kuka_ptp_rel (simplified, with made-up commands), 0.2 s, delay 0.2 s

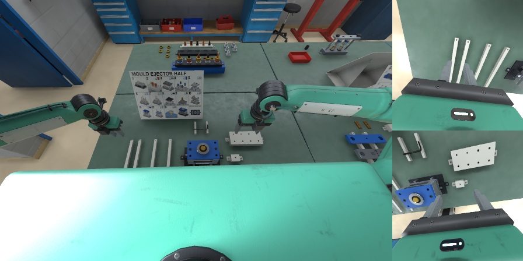R joints 81 60 -95 136 -102 84 -103, 388 -230 247, -1 1 -100, 0 -100 -1, 80. L joints 66 76 -89 123 73 -75 49, 425 373 174, -1 -1 -100, -1 -100 1, 30. Torso joints 823. Base. Head -2 61. Camera 119 -2 746, 48 -1 -88, -3 -100 0

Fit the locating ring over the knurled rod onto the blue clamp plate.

R: PTP_REL {A1 0.11, A2 0.40, A3 0.13, A4 -0.01, A5 0.21, A6 0.05, A7 -0.44}
L: PTP_REL {A1 0.01, A2 0.02, A3 0.00, A4 0.07, A5 -0.03, A6 -0.02, A7 0.06}
